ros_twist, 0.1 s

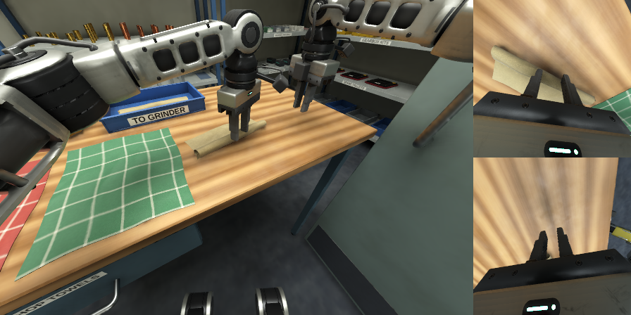R 558 -215 916, 0 0 -100, -91 -41 0, 21. L 479 -30 883, 1 0 -100, -81 59 -1, 38. Base. Head -3 43. Camera 122 -4 1121, 73 -4 -68, -5 -100 0

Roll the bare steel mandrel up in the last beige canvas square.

right_twist: {linear: {x: 0.000, y: 0.000, z: 0.000}, angular: {x: 0.00, y: 0.00, z: 0.00}}
right_gripper: {position: 0.021}
left_twist: {linear: {x: 0.011, y: 0.009, z: -0.001}, angular: {x: 0.00, y: 0.00, z: 0.00}}
left_gripper: {position: 0.038}
cmd_vel: {linear: {x: 0.000, y: 0.000}, angular: {z: 0.00}}
head: {pan: 0.00, tilt: 0.00}
